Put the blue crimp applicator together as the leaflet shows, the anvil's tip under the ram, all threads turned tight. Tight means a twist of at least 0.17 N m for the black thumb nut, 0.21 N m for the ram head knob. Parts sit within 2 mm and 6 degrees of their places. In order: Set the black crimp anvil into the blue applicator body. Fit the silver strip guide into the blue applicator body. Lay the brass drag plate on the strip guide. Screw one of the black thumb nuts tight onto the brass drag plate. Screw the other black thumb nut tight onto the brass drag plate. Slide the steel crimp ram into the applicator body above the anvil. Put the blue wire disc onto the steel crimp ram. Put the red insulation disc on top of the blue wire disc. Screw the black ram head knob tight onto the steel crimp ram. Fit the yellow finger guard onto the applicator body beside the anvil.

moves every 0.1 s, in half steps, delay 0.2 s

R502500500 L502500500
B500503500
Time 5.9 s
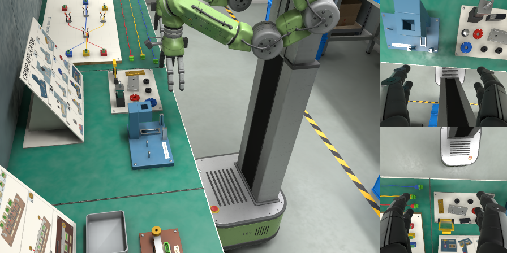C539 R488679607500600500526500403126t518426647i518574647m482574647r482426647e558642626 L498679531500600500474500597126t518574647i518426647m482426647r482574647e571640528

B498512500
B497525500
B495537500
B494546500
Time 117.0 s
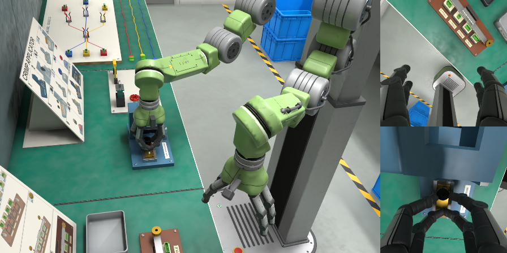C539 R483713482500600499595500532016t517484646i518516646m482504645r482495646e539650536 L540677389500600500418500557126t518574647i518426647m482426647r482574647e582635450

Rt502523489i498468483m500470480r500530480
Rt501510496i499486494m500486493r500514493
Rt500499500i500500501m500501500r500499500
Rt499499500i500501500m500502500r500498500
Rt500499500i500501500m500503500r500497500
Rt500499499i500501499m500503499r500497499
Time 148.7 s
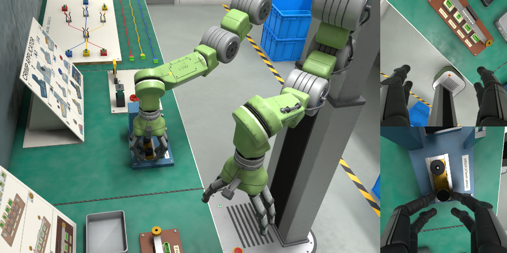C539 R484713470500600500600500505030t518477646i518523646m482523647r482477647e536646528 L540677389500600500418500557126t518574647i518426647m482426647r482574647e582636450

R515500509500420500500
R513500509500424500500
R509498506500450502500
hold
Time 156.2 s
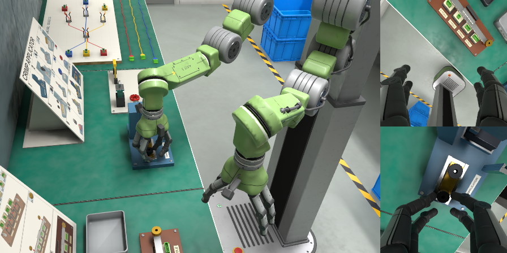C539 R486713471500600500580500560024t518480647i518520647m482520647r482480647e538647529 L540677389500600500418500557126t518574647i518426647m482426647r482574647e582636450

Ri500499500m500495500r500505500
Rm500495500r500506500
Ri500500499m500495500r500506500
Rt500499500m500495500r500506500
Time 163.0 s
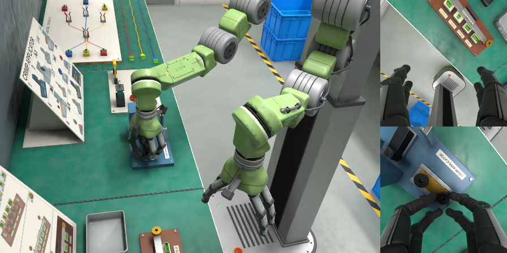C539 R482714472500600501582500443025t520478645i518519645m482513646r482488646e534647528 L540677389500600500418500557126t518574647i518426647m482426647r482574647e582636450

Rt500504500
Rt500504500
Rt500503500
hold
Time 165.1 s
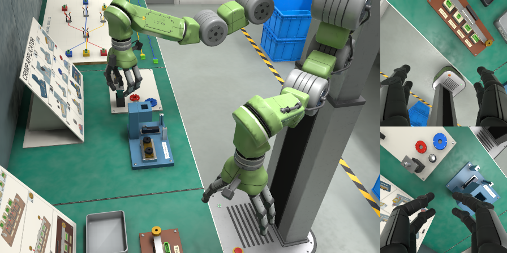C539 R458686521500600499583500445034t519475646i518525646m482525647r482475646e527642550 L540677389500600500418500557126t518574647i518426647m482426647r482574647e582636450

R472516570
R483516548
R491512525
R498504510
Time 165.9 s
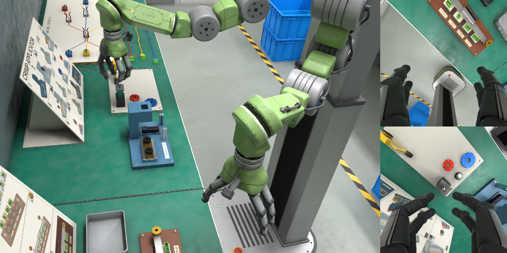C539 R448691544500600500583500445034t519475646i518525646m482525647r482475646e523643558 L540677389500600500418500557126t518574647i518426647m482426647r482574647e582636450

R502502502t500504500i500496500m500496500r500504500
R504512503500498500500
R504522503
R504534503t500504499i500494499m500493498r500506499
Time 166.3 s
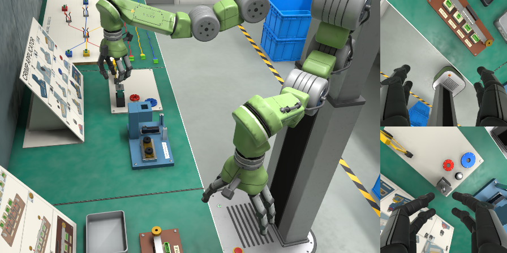C539 R448692544500600500583500445031t519477646i518524646m482523647r482476646e523643558 L540677389500600500418500557126t518574647i518426647m482426647r482574647e582636450

R502536502t500500501i500500501m500499500r500500501
R502532502t500502500i500496499m500496499r500503499
R502520502t500499501i500502501m500503501r500499501
hold
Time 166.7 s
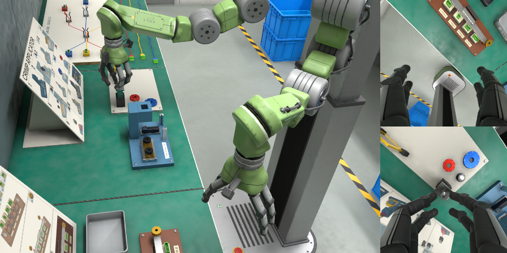C539 R449698544500600500584500445024t519480646i518520646m482519646r482480646e524645558 L540677389500600500418500557126t518574647i518426647m482426647r482574647e582636450

hold
R502498500i500501500
hold
hold
Rt500502500i500498500m500498500r500502500
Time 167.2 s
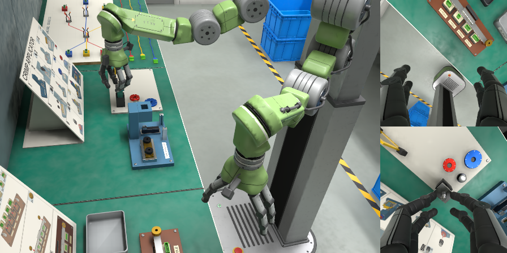C539 R449700544500600500584500445025t519479647i518521647m482521647r482479647e524646559 L540677389500600500418500557126t518574647i518426647m482426647r482574647e582636450

R502500502t500506500i500495500m500495500r500506500
hold
Rt500506500i500495500m500495500r500506500
Rt500506500i500495500m500495500r500506500
Rt500506500i500495500m500495500r500506500
Rt500506500i500495500m500495500r500506500
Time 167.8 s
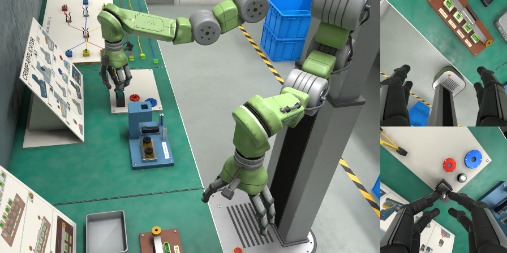C539 R449701544500600500584500445015t519485647i518516647m482516647r482485647e524646559 L540677389500600500418500557126t518574647i518426647m482426647r482574647e582636450

Rt500500499i500499500m500495500r500506500
Rm500495500r500506500
Rm500495500
Rm500495500
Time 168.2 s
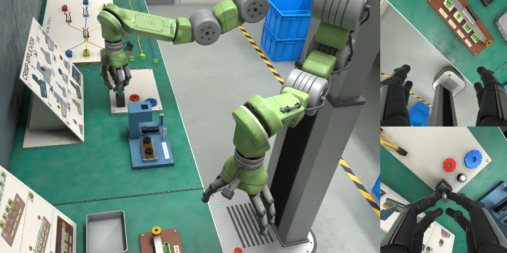C539 R449700544500600500584500445009t519489648i518514648m482511647r482491647e524646559 L540677389500600500418500557126t518574647i518426647m482426647r482574647e582636450

Rt500510496i500486494m500488494r500513493
Rt500520490i500472485m500475484r500527483
Rt500528484i500461475m500464473r500537472
hold
Rm500466476
Rr500535474
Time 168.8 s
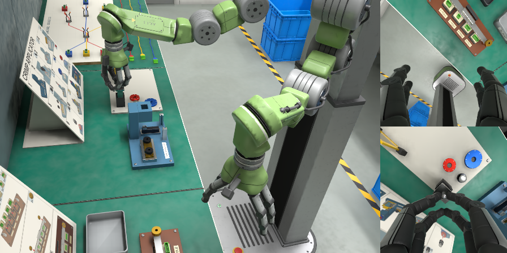C539 R449701544500600500584500445005t519491646i518512646m482505645r482496646e524646559 L540677389500600500418500557126t518574647i518426647m482426647r482574647e582636450

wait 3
R502496500
R502482500
R502464502
R502440502
R504420501
R511402488
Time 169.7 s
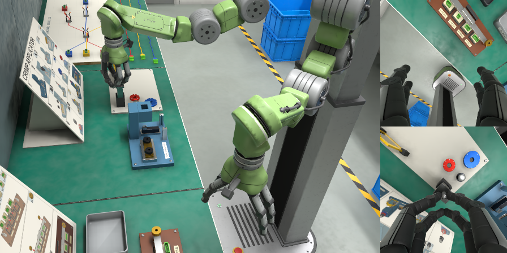C539 R449696544500600500584500445005t519491646i518512646m482505645r482496646e524646559 L540677389501600500418500557126t518574647i518426647m482426647r482574647e582636450

R520398471
R538420440
R556448413
R569466397
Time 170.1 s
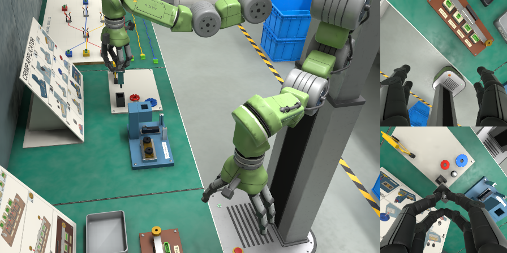C539 R451677540499600500584501445005t519491646i518512646m482505645r482496646e524639557 L540677389501600500418500557126t518574647i518426647m482426647r482574647e582636450

R570466393
R569464395
R568464399
R557482413
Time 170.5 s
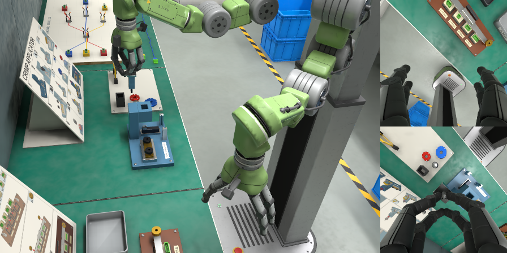C539 R464670519499600500584501445005t519491646i518512646m482505645r482496646e530635550 L540677389501600500418500557126t518574647i518426647m482426647r482574647e582636450

R545506433
R528526463
R511534486
R502524500
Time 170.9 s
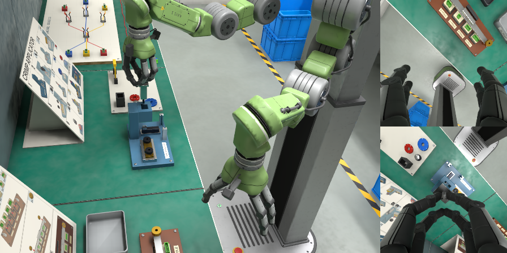C539 R475668502499600501584501445005t519491646i518512646m482505645r482496646e534633543 L540677389500600500418500557126t518574647i518426647m482426647r482574647e582636450

R501508504
hold
hold
hold
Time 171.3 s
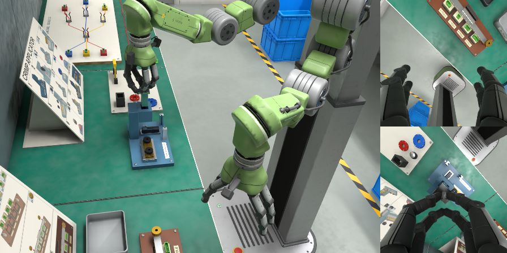C539 R475673501500600500584500445005t519491646i518512646m482505645r482496646e535637542 L540677389501600500418500557126t518574647i518426647m482426647r482574647e582636450

R501498504499502496500
R499498506498502491500
R499502506498500491500
R501506504
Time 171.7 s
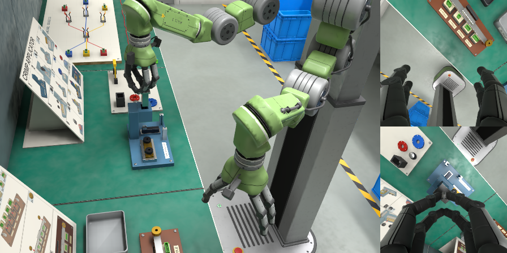C539 R475673501502600500583498445005t519491646i518512646m482505645r482496646e534637542 L540677389500600500418500557126t518574647i518426647m482426647r482574647e582636450

R502508502498500498500e498500502
R502508502e500500502
R502508502e500500502
R504508503e500502500
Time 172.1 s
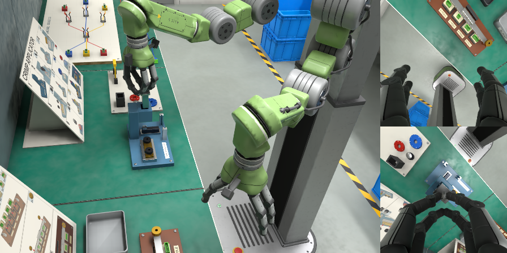C539 R475675501505600498583495445005t519491646i518512646m482505645r482496646e533637542 L540677389501600500418500557126t518574647i518426647m482426647r482574647e582636450

R504510503e500502500
R503514505e502504502
R501498504e498500500
hold
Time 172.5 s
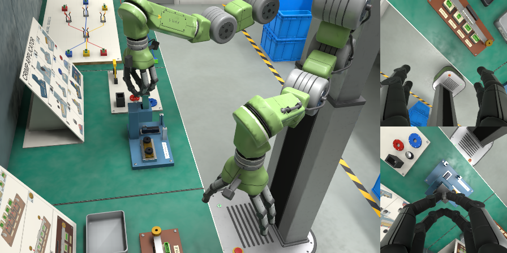C539 R475676501505600498583495445005t519491645i518512646m482505645r482496646e533636543 L541677389500600500418500557126t518574647i518426647m482426647r482574647e582636450

hold
hold
hold
hold
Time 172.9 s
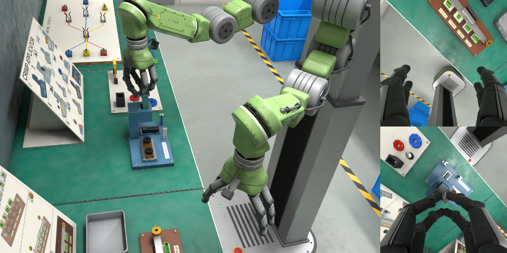C539 R475676501505600498583495445005t519491645i518512646m482505645r482496646e533636542 L540677389501600500418500557126t518574647i518426647m482426647r482574647e582636450

hold
R503502505
R503506505
R503510505e502504502
R502514502e502504502
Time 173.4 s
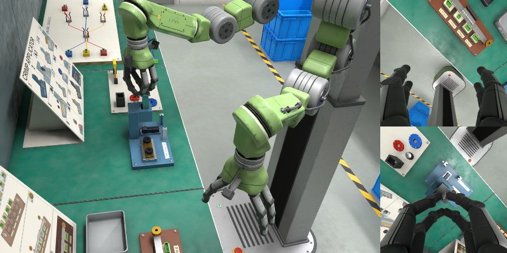C539 R475676501505600498583495445005t519491645i518512646m482505645r482496646e533636543 L540677389500600500418500557126t518574647i518426647m482426647r482574647e582636450

R503518505e502506502
R505522505e504510503
R503496505e500502500
Re500504500
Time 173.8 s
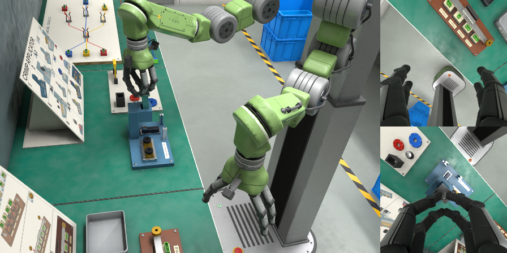C539 R475676501505600498583495445005t519491645i518512646m482505645r482496646e533636543 L541677389500600500418500557126t518574647i518426647m482426647r482574647e582636450

Rt500520488i500471481
R502500502
hold
Ri500470480
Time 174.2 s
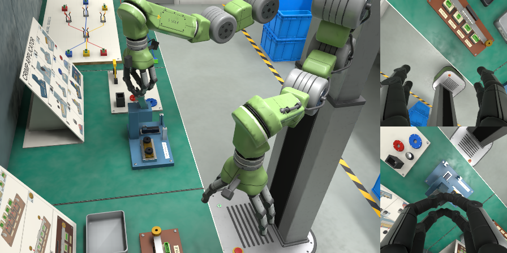C539 R475676501505600499583495445000t519495644i518505643m482505645r482496646e533636543 L540677389501600500418500557126t518574647i518426647m482426647r482574647e582636450

R504494503t500517489i500474483m500469479r500532477
R502482502t500497503i500503503m500500501r500499501
R500480502t500496503m500501501r500498501
R499488504i500503503r500498501
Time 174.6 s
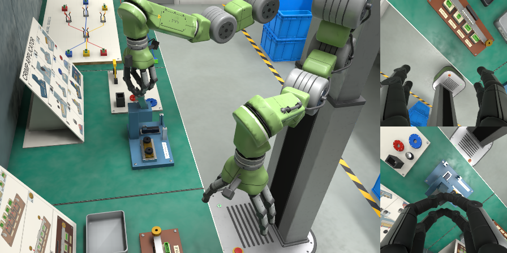C539 R475675501505600498583495445000t519495644i518505643m482505645r482496646e533636543 L540677389500600500418500557126t518574647i518426647m482426647r482574647e582636450

Rt500501501i500500502
Rt500501500i500500501m500501500r500499500
Rt500509495i500487493m500487493r500514492
R502500500t499519488i500473482m500472482r500529481
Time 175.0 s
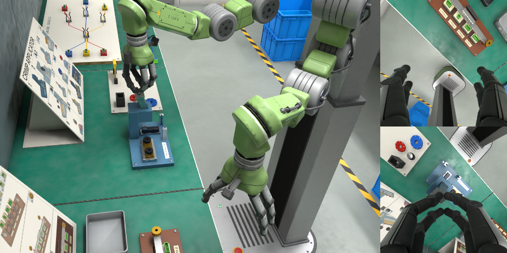C539 R475673501505600498583495445000t519492647i518508647m482507647r482493647e533634543 L540677389500600500418500557126t518574647i518426647m482426647r482574647e582636450

R500502498500498502500t499525484i500465474m500464474r500537473
R500506498497496504500t500518489i500474483m500472482r500528481
R500508500t500510494i500483490m500482490r500519489e500504502
R502510502t500503498i500493497m500492496r500509496e500500502
R501510504500500500500t500497500i500501500m500500499r500501499e502498500
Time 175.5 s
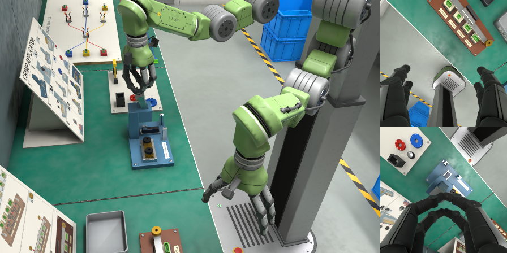C539 R475674501504600498584495446000t518495645i518505645m482505645r482496645e533635542 L540677389500600500418500557126t518574647i518426647m482426647r482574647e582636450

R503512505m500500499r500500499
R502510502i500501500m500499499
R502512502t500504498i500494497m500492496r500507496
R502510502t500514492i500480488m500479487r500521487
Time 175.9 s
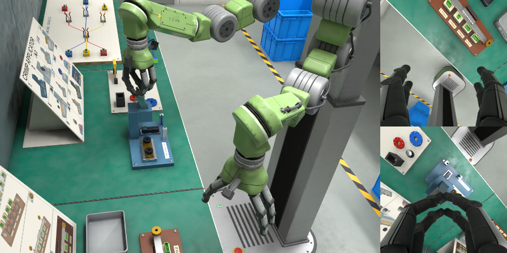C539 R474676501504600498584495446000t519492645i518507645m482507645r482494645e534635543 L540677389500600500418500557126t518574647i518426647m482426647r482574647e582635450

R502510502t500523486i500468477m500467477r500533476
R502498502t500522487i500467477m500467477r500534476
Rm500467478
Rt500521488i500467478m500467478r500534477
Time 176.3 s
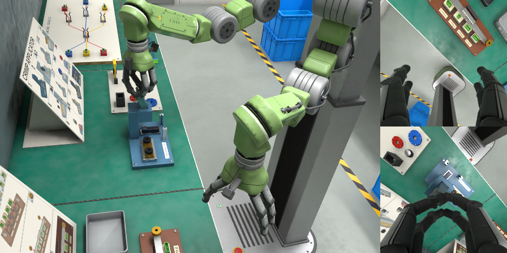C539 R475678500504600498584495446000t519496642i518506644m482505643r482496643e534637543 L541677389500600500418500557126t518574647i518426647m482426647r482574647e582635450

Rm500466478
hold
Rt500521487i500466477m500465477r500535476
R502500502t500520488i500468478m500467477r500534477
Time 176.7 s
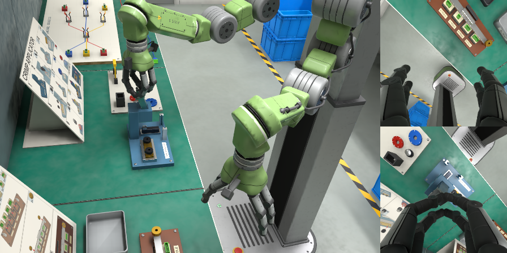C539 R474677500504600498584495446000t519496643i518506644m482505644r482496644e534636543 L540677389501600500418500557126t518574647i518426647m482426647r482574647e582635450

R502504502t500514492i500476486m500475485r500526484
R502510502t500507496i500485492m500484491r500517491
R502514502t500500499i500495498m500494497r500507497
R501518504t500505498i500490496m500488494r500512494
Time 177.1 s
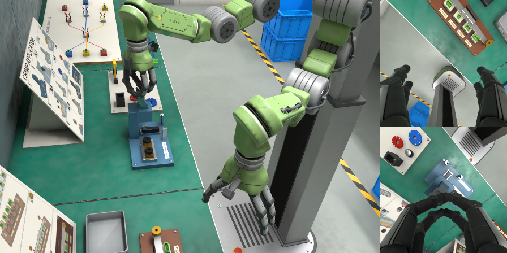C539 R475677500504600497584495446000t519496643i518506644m482505645r482496645e534636543 L540677389500600500418500557126t518574647i518426647m482426647r482574647e582635450

R500498502t500515492i500476486m500474484r500526483
Rt500522487i500468478m500465475r500535474
R500500502t500522487i500467478m500465476r500535475
Rt500522487m500465476
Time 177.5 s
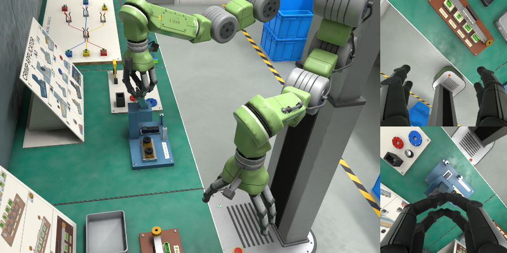C539 R475677500504600498584495446000t519495643i518506644m482506645r482496645e533636543 L541677389500600500418500557126t518574647i518426647m482426647r482574647e582635450

hold
hold
R502492502i500466477m500465476r500535475
R500482502t500522487
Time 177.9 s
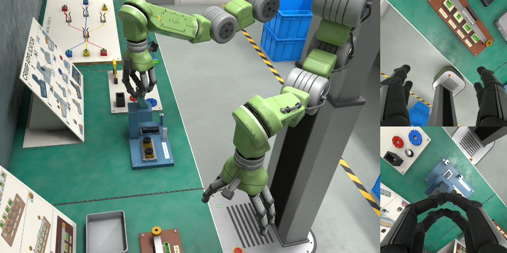C539 R474677500504600498584495446000t519496643i518506644m482505644r482496645e534636543 L540677389500600500418500557126t518574647i518426647m482426647r482574647e582635450

R500480502i500465477m500464476r500536475
hold
hold
R505484507500502500500
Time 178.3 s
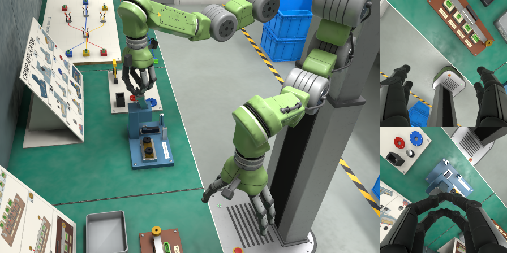C539 R474675500504600498584495446000t519496644i518506645m482505645r482496645e533635543 L540677389500600500418500557126t518574647i518426647m482426647r482574647e582635450

R504472511502508498500t500517490i500472482m500471481r500529481
R497474507509522496500t500500497i500492494m500492493r500508493
R489480502514536492500t500485502i500512501m500513501r500487501
R484484499516544491500t500481502i500518502m500518501r500481501
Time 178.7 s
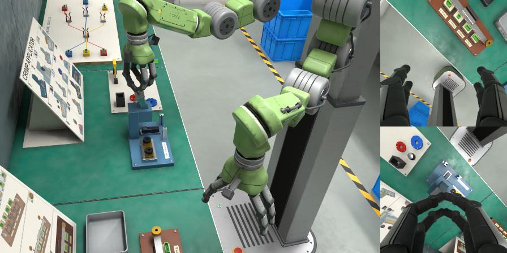C539 R475671502505600499582495443000t519496644i518506645m482505645r482496645e534633543 L540677389500600500418500557126t518574647i518426647m482426647r482574647e582635450

R482488499516548491500
R482494501514548490500t500493501
R481500504511546488500i500504501m500503501r500497501
R480506506509546485500i500501500
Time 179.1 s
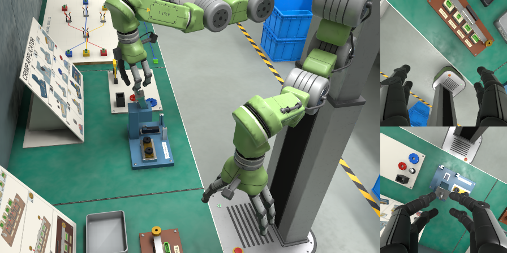C539 R471669501512599508559499420027t519477646i518521647m482521646r482479646e527625538 L540677389500600500418500557126t518574647i518426647m482426647r482574647e582635450

R480508506507544485500t500501500i500499500r500501500
R482508507505538487500m500499500
R487506506504528491500
R493502505501516496500
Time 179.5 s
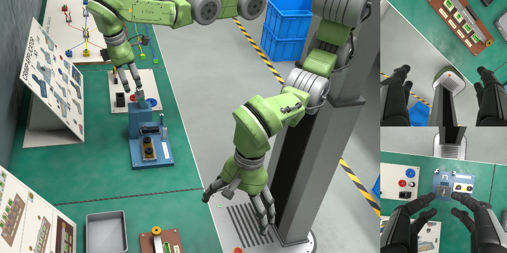C539 R467670502526596508530500405029t519477646i518522647m482523647r482478647e518618536 L540677389500600500418500557126t518574647i518426647m482426647r482574647e582635450

R500498502500506500500t500501501i500499500m500499500r500501500
R504498503
Rm500499500
hold
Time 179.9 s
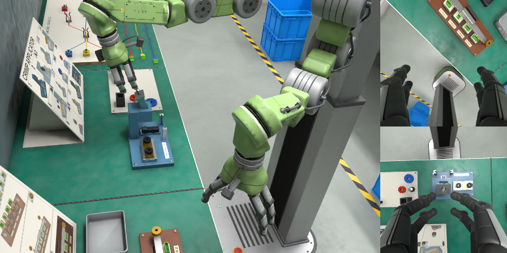C539 R466671502530595507520500402027t519478647i518521647m482522647r482478646e514617536 L540677389500600500418500557126t518574647i518426647m482426647r482574647e582635450

R504506503
R507516505
R511526506500500498500
R513530507
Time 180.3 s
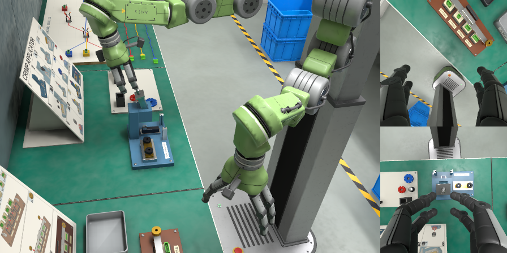C539 R466672502529595506520500402026t519479647i518521647m482521647r482479646e515618536 L540677389500600500418500557126t518574647i518426647m482426647r482574647e582635450

R511526504
R509522504
hold
hold
